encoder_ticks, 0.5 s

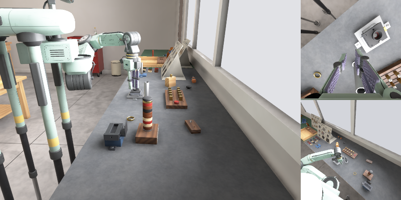R joints -91 108 61 138 -123 -96 -4, 490 76 100, 0 2 -100, 76 65 1, 24. Torso joints 601. Base. Camera 377 -976 417, 18 92 -36, 98 -20 0
1014,3275,2743,3615,652,958,2007,24,601,0,0,2048

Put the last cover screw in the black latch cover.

1302,3307,2747,3616,625,989,1706,24,601,0,0,2048
